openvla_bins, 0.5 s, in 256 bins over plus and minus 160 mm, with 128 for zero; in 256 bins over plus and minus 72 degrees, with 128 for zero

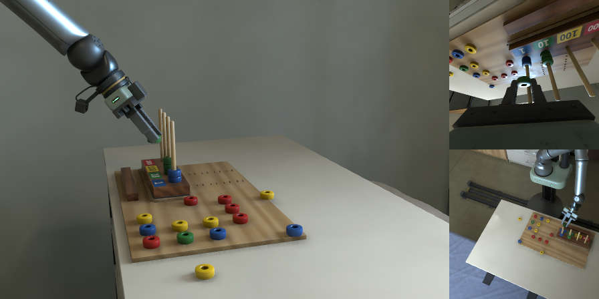R -154 -32 1064, 61 77 17, 2 -24 97, 28. Base. Camera 371, -2 -97 -24

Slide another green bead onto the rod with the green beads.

145 79 167 128 102 121 1 128 128 128
